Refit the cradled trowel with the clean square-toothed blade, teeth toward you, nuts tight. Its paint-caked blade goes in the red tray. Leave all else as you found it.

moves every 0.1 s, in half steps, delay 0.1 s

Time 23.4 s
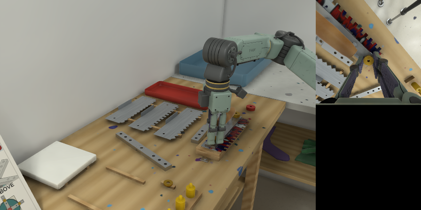C526 R537624457500600500530500405025e602577518

hold
hold
hold
R500500500500522500510
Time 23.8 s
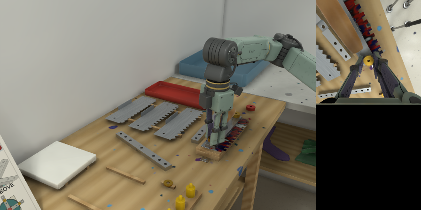C526 R537624456500600500548500412025e601580518

R500500500500548500507
R500500500500578500500
R500500500500600500500
R500500500500608500500
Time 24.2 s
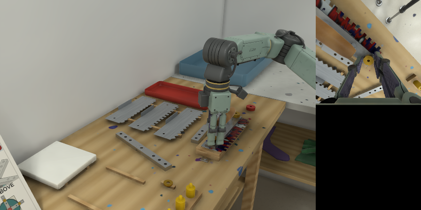C526 R537624456500600500507500400032e602577518

R500500500499610502500e517452490
R500498500499610502500
R500498500500612500500e512464491
R500500500500612500500e501492498
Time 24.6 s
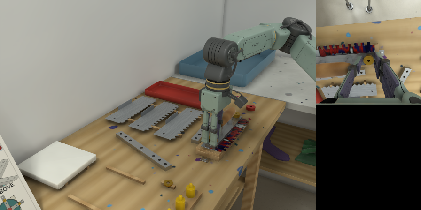C526 R537624456500600500430500428032e605567516

R500502500500610500500e500500500
R500500500500610500500e499504502
R500500500500610500500
R500500500500612500500e502498501
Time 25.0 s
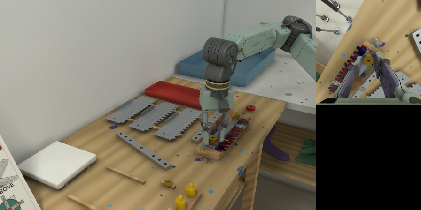C526 R537624456500600500400500503032e605565516

R500500500500612500500e503496500
R498500499499608502500e500508503
R500500500500610500500e502500501
R500500500500612500500e499506502
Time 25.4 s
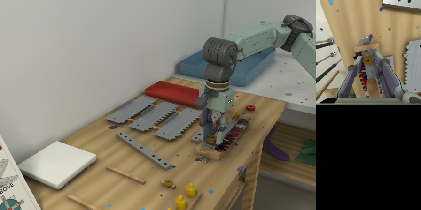C526 R537624456500600500435500576032e606565515

R500500500500614500500e501496498
R500500500500612500500e499506502
R500500500500612500500e501494498
R500500500500612500500e499504502
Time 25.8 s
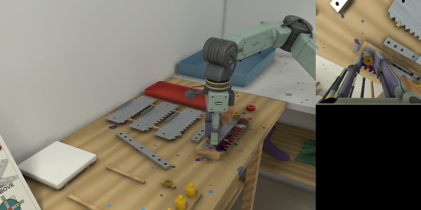C526 R537624456500600500512500599032e606565516

R500500500500612500500e500498500
R500500500500610500500e499506502
R500500500500612500500e501498498
R500500500500612500500e499506502
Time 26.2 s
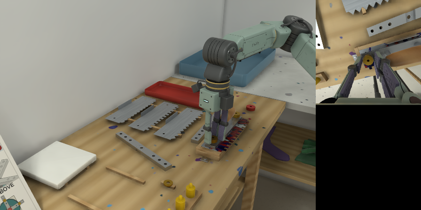C526 R537624456500600500583500556032e606565516

R500500500500610500500e501494498
R500500500500610500500
R500500500500602500500e510462487
R500500500500566500500
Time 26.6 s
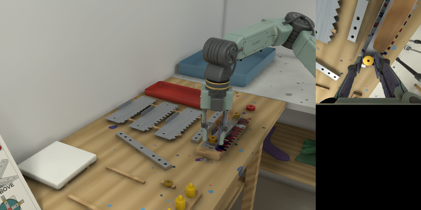C526 R537624456500600500597500478032e606562515

R500500500500522500500
hold
hold
R500500500500476500468
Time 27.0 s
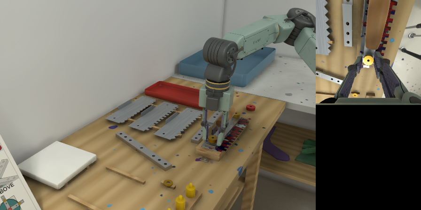C526 R537624456500600500591500459032e607559514

R500500500500452500500
R500500500500424500500
R500500500500400500500e488546513
R501500498500390500500
